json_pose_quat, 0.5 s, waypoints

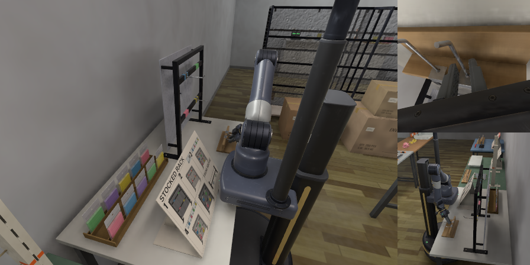R 191 -345 49, 55 -33 -77, -3 91 -41, 20. Base. Camera 87 706 749, 25 -81 -53, -95 -30 1
{"arm": {"position": [0.191, -0.345, 0.049], "rotation": [0.276, -0.077, 0.937, -0.198], "gripper": 0.020}, "base": [0.000, 0.000, 0.000]}

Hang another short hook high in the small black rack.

{"arm": {"position": [0.192, -0.347, 0.045], "rotation": [0.275, -0.077, 0.938, -0.199], "gripper": 0.000}}
